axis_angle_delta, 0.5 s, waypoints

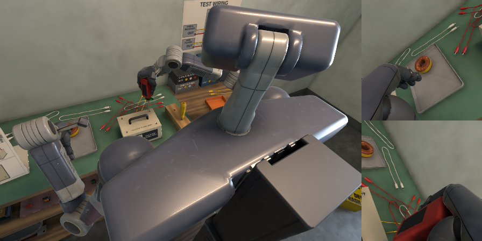R 541 7 260, 10 4 -99, 82 57 10, 36, tips 17 13 124, 21 64 126, 4 64 126, -12 55 121, -28 56 109. L 392 369 218, 1 0 -100, -100 0 -1, 96, tips 15 12 123, 21 -106 124, 4 -106 125, -12 -107 122, -28 -105 102. Base. Camera -118 230 789, 57 -38 -73, -48 -87 8

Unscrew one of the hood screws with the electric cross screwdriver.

right position: 0.1 -0.2 0.3; rotation: -0.97 0.23 -0.08 0.6; gripper: 2.1; thumb: 0.1 3.5 -0.9; index: -0.1 -2.4 -0.8; middle: 0.1 -1.3 -0.5; ring: 0.0 0.0 0.0
left position: 0.1 0.0 -0.1; rotation: -0.04 1.00 -0.03 0.1; thumb: 0.0 0.0 0.0; index: 0.0 0.0 0.0; middle: 0.0 0.0 0.0; ring: 0.0 0.0 0.0; little: 0.0 0.0 0.0
base: 0.0 0.0 0.0
